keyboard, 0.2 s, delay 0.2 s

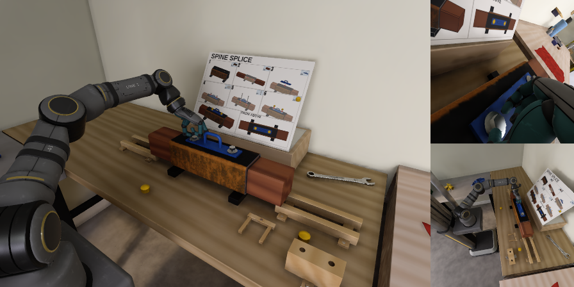R -75 394 751, 0 100 -1, 93 0 -36, 13, tips 14 21 91, 14 57 92, 5 37 62. Base. Camera 1348, -1 48 88, 100 2 0

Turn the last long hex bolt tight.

> d5 r24 s3 q3 x1
